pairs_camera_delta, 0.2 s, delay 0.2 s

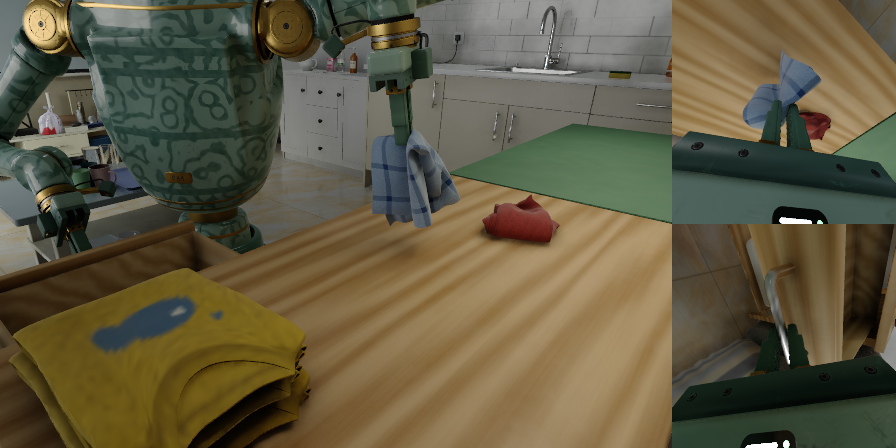R -437 73 799, 51 84 -19, 52 -48 -71, 12. L 98 -129 650, 16 90 41, 39 -44 81, 9. Base. Camera 1083, 1 -92 -38

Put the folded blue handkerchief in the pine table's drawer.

R: position x=+1 y=+0 z=+1 rotation rx=+0.4 ry=+0.4 rz=-0.2 grip=-12 | L: position x=-18 y=+6 z=+8 rotation rx=+0.1 ry=-2.3 rz=+0.5 grip=-9 | base forward=+0 left=+0 turn_left=+0.0
